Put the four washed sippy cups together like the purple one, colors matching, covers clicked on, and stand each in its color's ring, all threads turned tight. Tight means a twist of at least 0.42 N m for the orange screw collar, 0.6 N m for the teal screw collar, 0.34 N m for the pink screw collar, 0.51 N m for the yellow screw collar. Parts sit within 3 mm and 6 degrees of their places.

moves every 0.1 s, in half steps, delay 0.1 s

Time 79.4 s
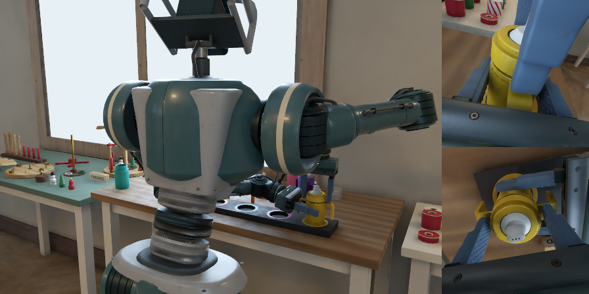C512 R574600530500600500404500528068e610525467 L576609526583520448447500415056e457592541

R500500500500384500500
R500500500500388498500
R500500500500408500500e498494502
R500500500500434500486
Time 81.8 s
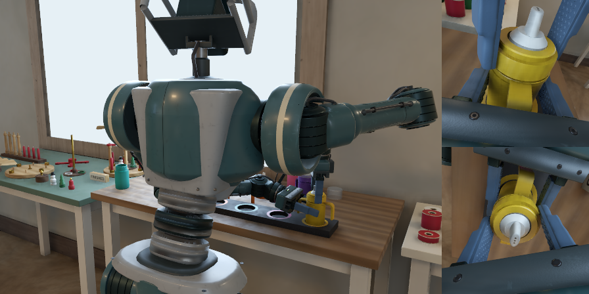C512 R574600530500600500524500597058e609524467 L576609526583520448447499415056e458592541

R502500500500536500500
hold
hold
R500502502500506500511 L502500500502494500526
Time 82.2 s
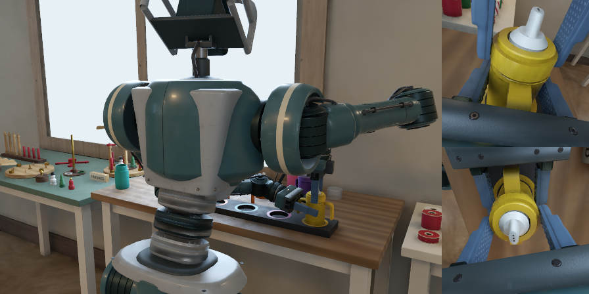C512 R574600529500600500542500591059e609524467 L576609526582520446445499417056e458592541

hold
R500502500500504500500
L500502502
hold
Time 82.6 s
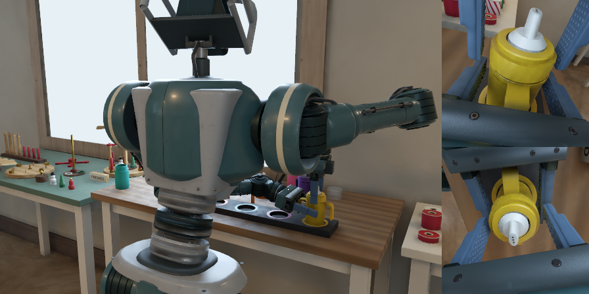C512 R574601530500600500544500590070e609525467 L576609526583521448447500416080e457592542

hold
R500496500 L498500502
R500476500 L482498511
R506452502500500500512 L463492523
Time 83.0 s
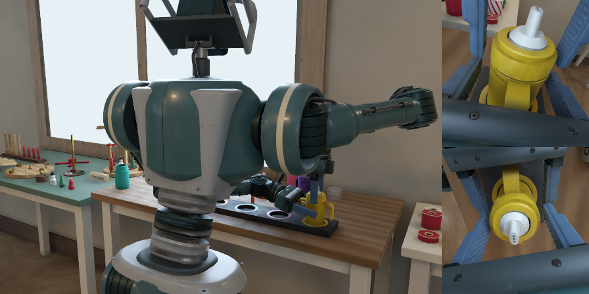C512 R574600529500600500544500590070e609524467 L575609527583521448447500415082e457592542

R531438515500496500500 L451488530
R563436531500492500500 L447482534
R588456544500490500500e498486500 L449474532
R604478550500488500500e493494514 L453468528500502502500
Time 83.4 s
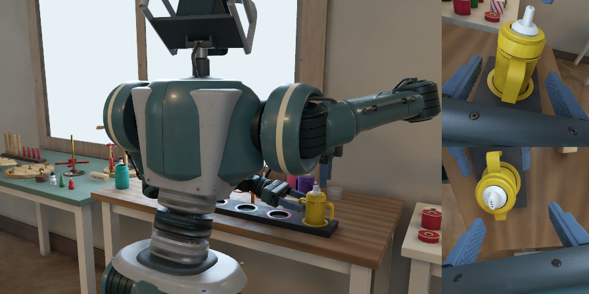C512 R587586535499600500540500592082e610519465 L563605534583521448447500415082e445590546

R608494552500486500500 L459470526506500512500
R610502552500486498500 L465474523515500525500
R608506550500486498500 L477490513526502541500
R600506548500488498500 L488508506534502557500e528418563
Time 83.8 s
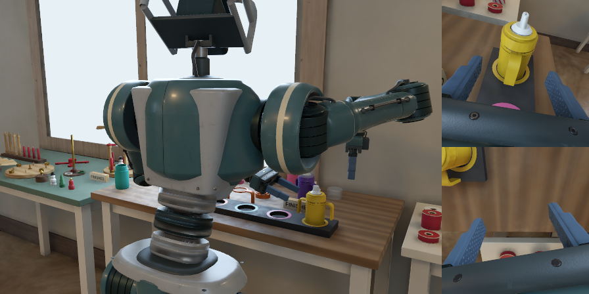C512 R611586546499600500530501595082e606522472 L556600539577542451446500416082e439579556

R581506539502490498500 L490516506539500568500e556418554
R557504528502492498500 L488516508543498572500e580416543
R529504515 L486514509545498572500
L484510511543498570500
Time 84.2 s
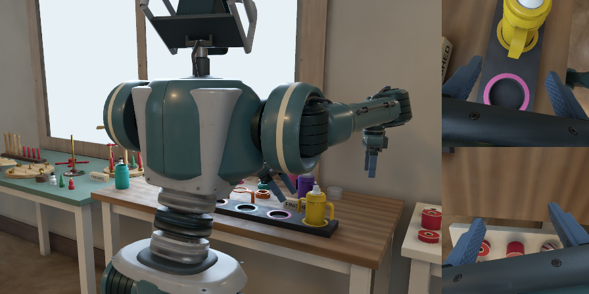C512 R624586552499600500524500597082e601525481 L553604541542587473446500416082e456561565

L484506511538498560500
L486502509532498551500
L490502506523500537500
L494500502513500525500
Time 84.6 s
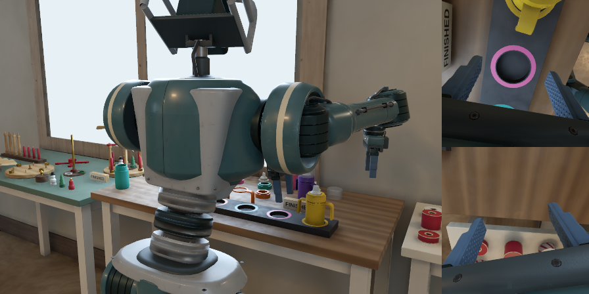C512 R624587552500600500524500597082e601526481 L550605543505600497447500415082e474550563

L496500500506500512500
L498500500502500504500
hold
hold
hold
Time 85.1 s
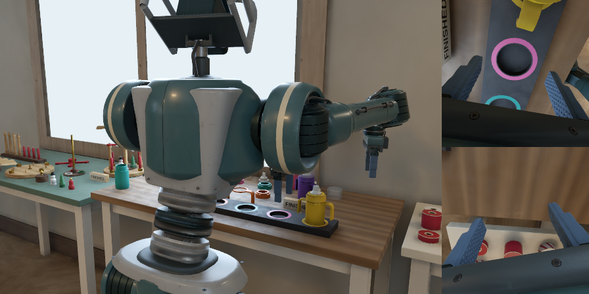C512 R624587552500600500524500597082e601526481 L549605543500600500447500415082e477549562

B501502500
B503506500
B505510500
B507513500
B509516500
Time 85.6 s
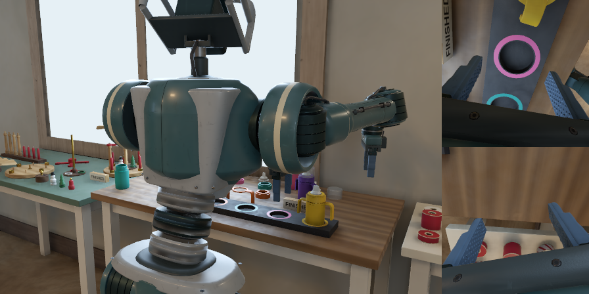C512 R622587555500600500524500597082e599526485 L548605546500600500447500415082e475549566

B511520500
B513524500
B515526500
B516528500
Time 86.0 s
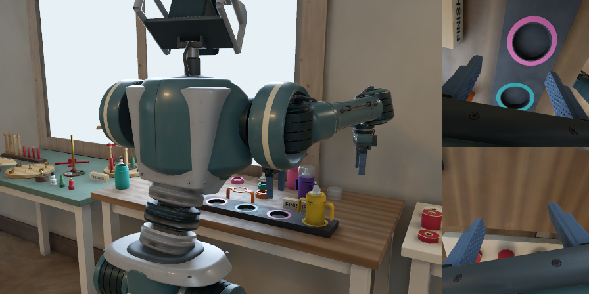C512 R617587564500600500524500597082e593526495 L542605555500600500447500415082e469549576

B517531500
B518534499
B519535499
B520536500
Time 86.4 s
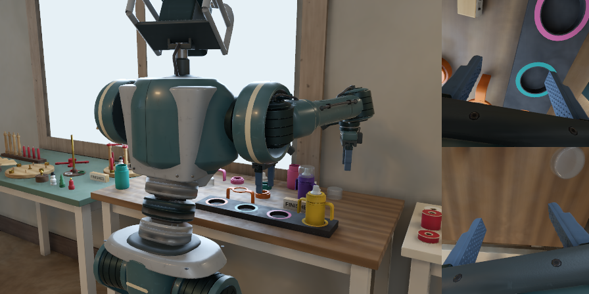C512 R609587578500600500525500597082e585526509 L535605569500600500447500415082e461549591

B521537500
B521537500
B521538500
B521538500
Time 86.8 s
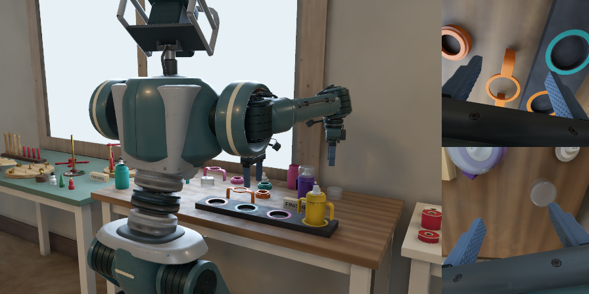C512 R600587595500600500525500597082e576526526 L526605586500600500447500415082e452549607

B521537500
B520536500
B519535500
B518533500
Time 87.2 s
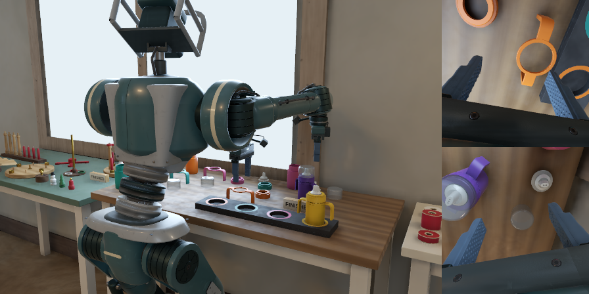C512 R591587611500600500525500597082e567526542 L517605602500600500447500415082e443549624

B517531500
B516528499
B515526499
B513523500
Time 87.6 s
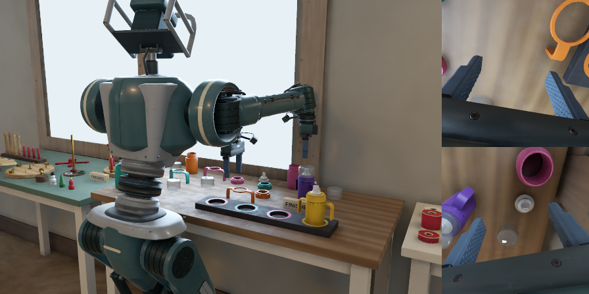C512 R584587625500600500525500597082e560526555 L510605616500600500447500415082e437549637

B511520500
B509516500
B507513500
B505509500
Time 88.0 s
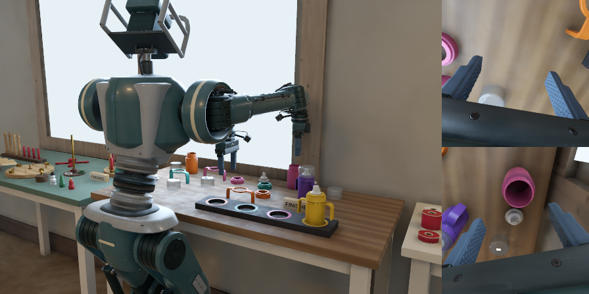C512 R579587633500600500525500597082e556526562 L505605624500600500447500415082e432549644

B503505500
hold
hold
hold
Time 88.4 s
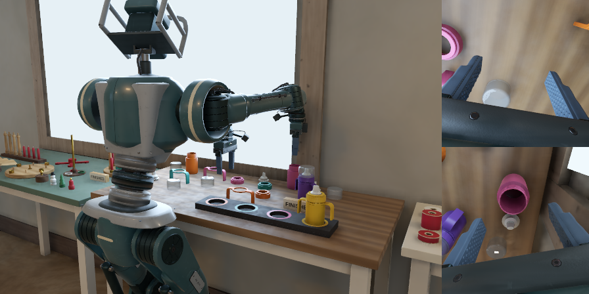C512 R578587635500600500525500597082e556526564 L504605626500600500447500415082e432549645

hold
R498520500
R498542498
R498560496
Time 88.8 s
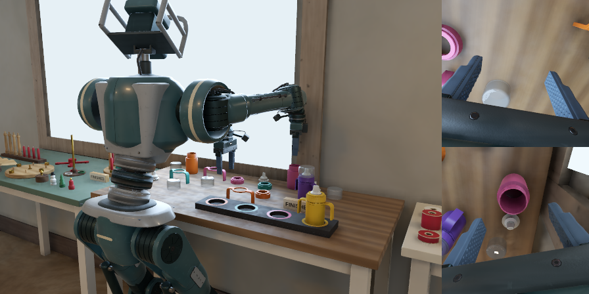C512 R578590635500600500525500597082e556528564 L504605626500600500447500415082e432549645

R496566498
R498562498
R500554500
R500548500
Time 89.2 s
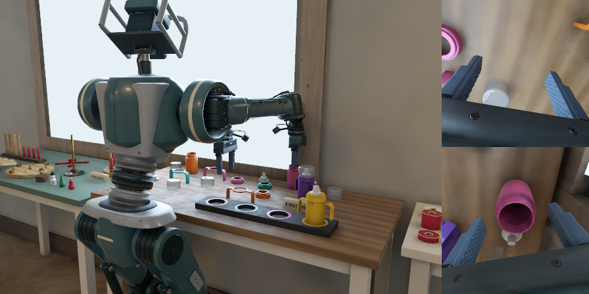C512 R578603634500600500525500597082e555534564 L504605626500600500447500415082e432549645

R498538502
R500522500
hold
R500500500
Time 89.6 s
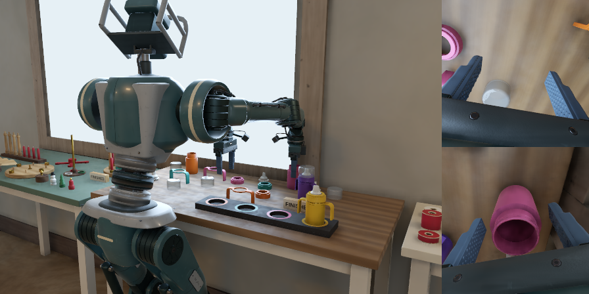C512 R578610634500600500525500597082e554537565 L504605626500600500447500415082e432549645

R500498500500500500470
hold
R500500500
hold
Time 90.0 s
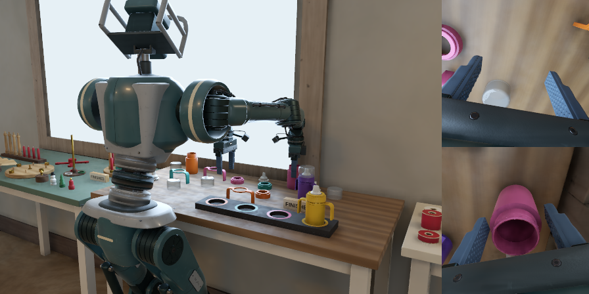C512 R578610634500600500525500597063e554537565 L504605626500600500447500415082e432549645

hold
hold
hold
R500500500500500500493
R500500500500500500504
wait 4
R500476500 L495500520
R498448498 L488502542
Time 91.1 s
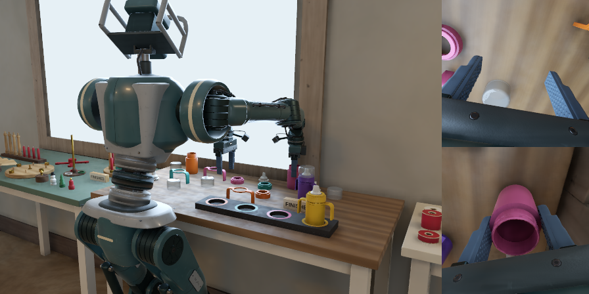C512 R578610634500600500525500597057e555536565 L504605626500600500447500415082e431549646

R496418488 L479504565
R491400476500498500500 L475504587
R486394455500496500500 L472504601500502500500
R480402437 L470504603
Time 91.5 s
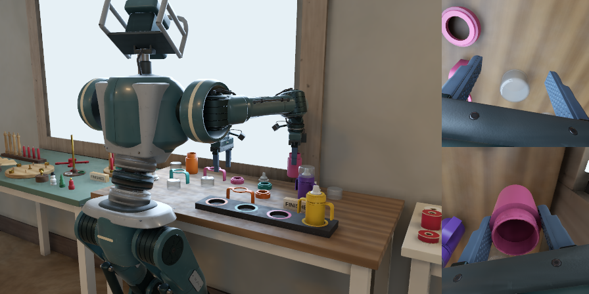C512 R576591630501600501524499597057e561525556 L500606642500600499447499415082e424548649

R475420417498496502500 L470506599
R470438403498492502500 L472506593502500500500
R468456393498492500500e528472393 L477504573
R464470386498492500500 L486502551
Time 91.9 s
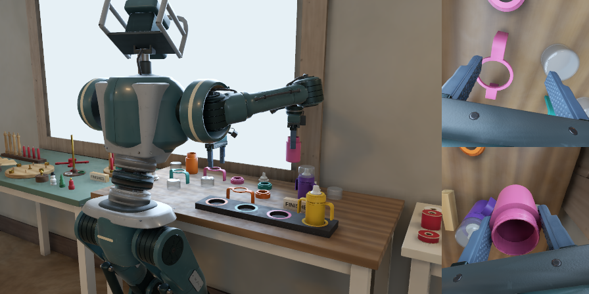C512 R570574612501600501519499598057e568516534 L493607663500600499446499416082e420546651

R463484384498492502500 L493502526
R465494384498492502500 L498500508
R465502383498494502500
R463508382498492502500
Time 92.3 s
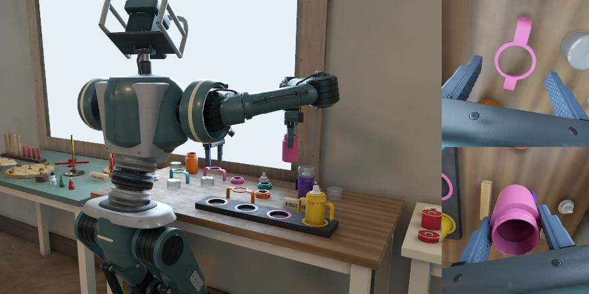C512 R562571587501600500514499599057e570519510 L492607668500600500446500416082e419546651

R463518384500492502500
R464528388500492502500
R466544393498494500500
R470560401498494500500
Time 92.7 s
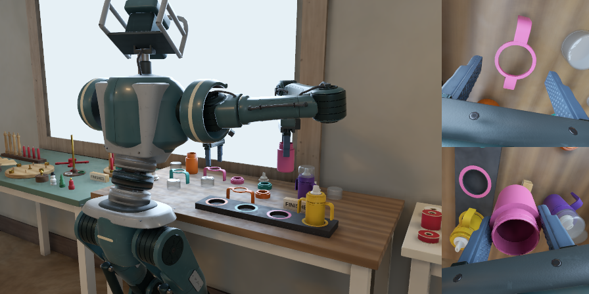C512 R554575562500600501508499600057e565528486 L492607668500600500446500416082e419546651

R475578419498494502500
R480590439498496502500
R487586465
R495568486500498500500
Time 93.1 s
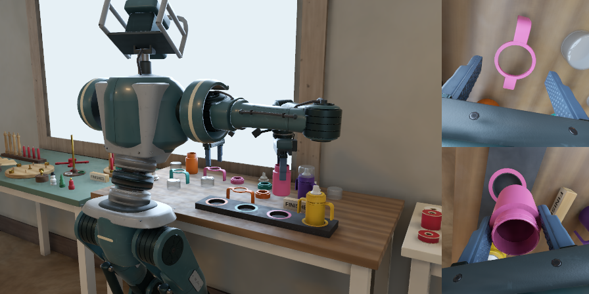C512 R548593546500600500505500600057e558534472 L492607668500600500446500416082e419546651

R500536496
hold
hold
hold
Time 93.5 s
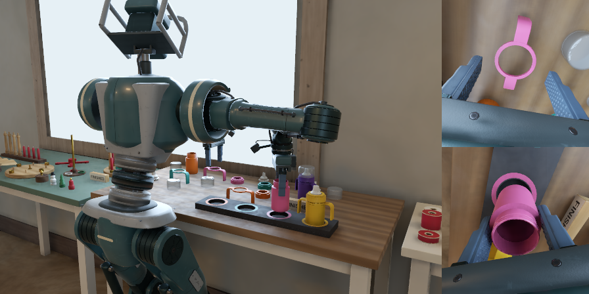C512 R548600545500600500504500600057e558534472 L492607668500600500446500416082e419546651

R496508498 L500514500
R494518496 L502528500
R496524498 L502532500
R500526500 L500530500
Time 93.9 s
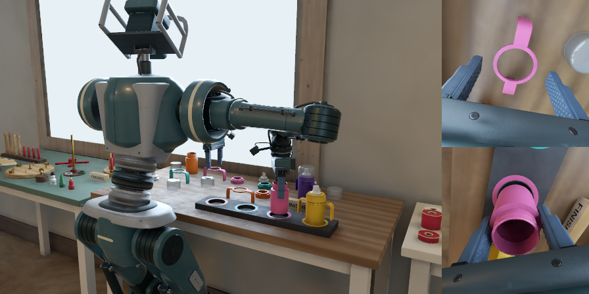C512 R547603545500600500504500600057e558534472 L492612668500600500446500416082e420548650

R500524500 L500518498
R500522500
R500512500
L500500500
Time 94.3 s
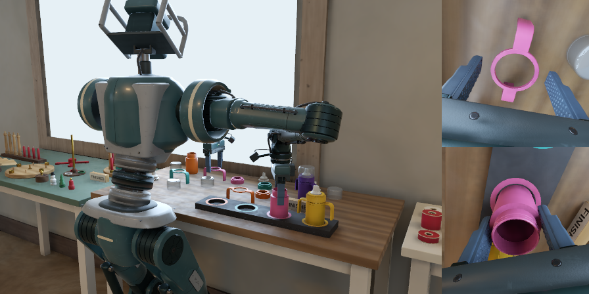C512 R548608545500600500504500600057e559533473 L492614668500600500446500416082e420549650

hold
R500500500 L500500500500500498471
hold
hold
hold
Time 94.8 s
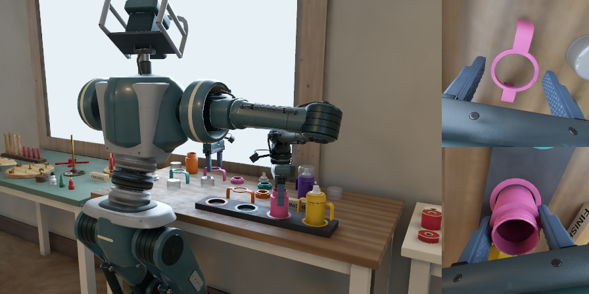C512 R547608545500600500504500600057e559533473 L492614668501600500446500416065e420549650

hold
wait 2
L500500502500500500494
hold
L500500500
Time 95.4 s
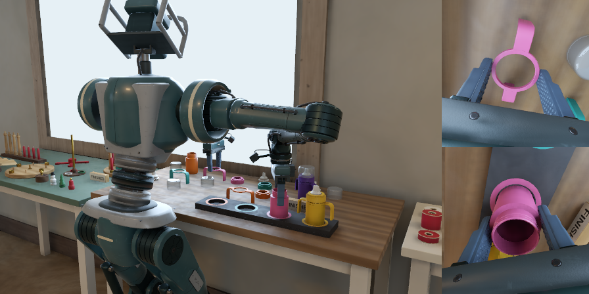C512 R547608545500600500504500600057e559533473 L492614668501600500446500416058e420549650

hold
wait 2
R500500500500500500513
hold
hold
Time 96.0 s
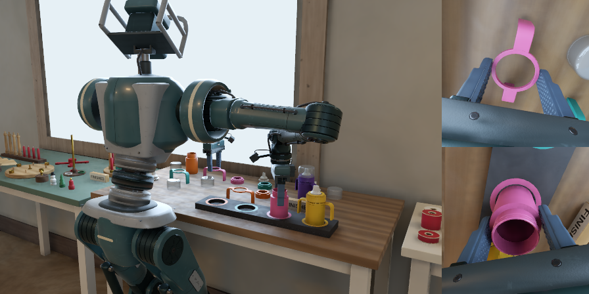C512 R547608545500600500504500600068e559533473 L492614668501600500446500416058e420549650

hold
R500488500 L500490498
R500466500e488508490 L498474498
R500446512500500500466 L488458488
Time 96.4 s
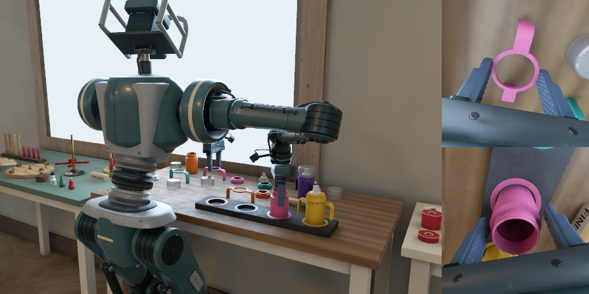C512 R547606545500600500504500600070e558534472 L492613668501600500446500416058e419548651

R501432532500498498500 L473446469
R500446560500496496500 L462444454
R500480592500496494500 L454452444
R500504612500494494500 L458464448
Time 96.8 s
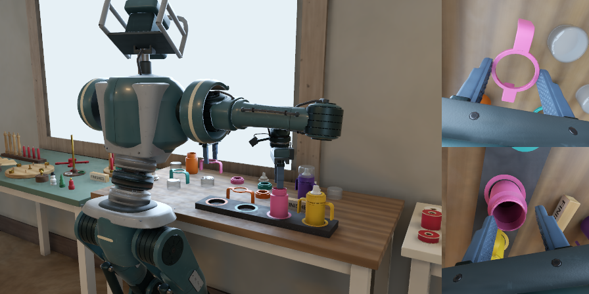C512 R548594554502600500502500600041e565530486 L486601661501600501446501416058e409544654

R501514618500494492500e540462642 L468474461
R501516616500494492500e522470639 L479484477
R501516616500494492500e509482632 L492494490
R499518618502494494500e497492624
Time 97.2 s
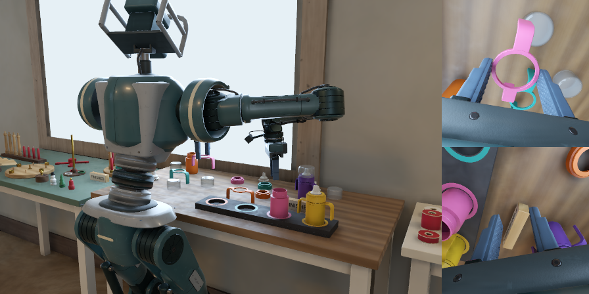C512 R548597580508600500497501600036e571524517 L480596653501600500446501416058e404543655

R499518618502494494500e487498618
R501518616502494492500e477502613 L500500500
R501516616502494492500
R503516618502494492500
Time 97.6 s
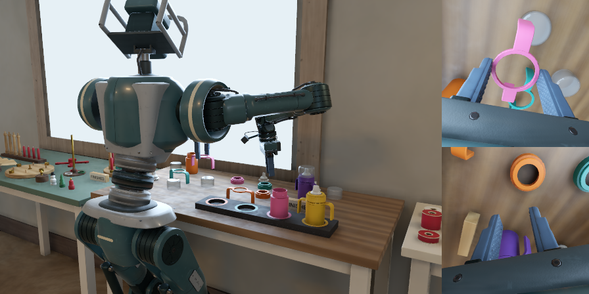C512 R548601606513599501493500600036e567524543 L480596653500600500446500416058e404543655

R503516616502492492500
R501518616502492492500
R501518618502494492500
R503516614502494492500
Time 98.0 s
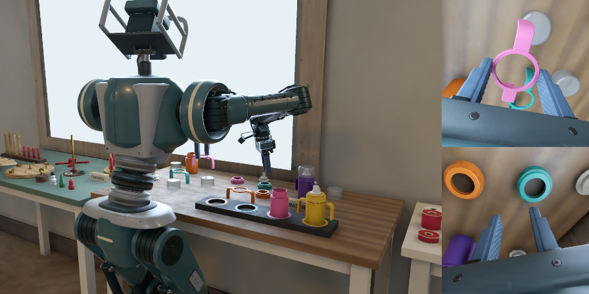C512 R548604632518598502488500599036e555529565 L480596653500600500446500416058e404543655

R504516610502494492500
R504514596502494492500
R505510574502496494500
R506506546502498496500
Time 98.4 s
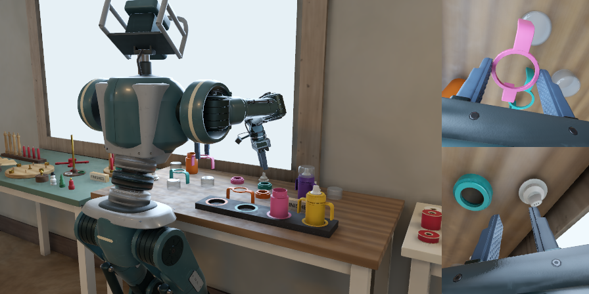C512 R549607654523597503484501599036e537536581 L480596653500600500446500416058e404543655

R505504518
hold
hold
R502502500
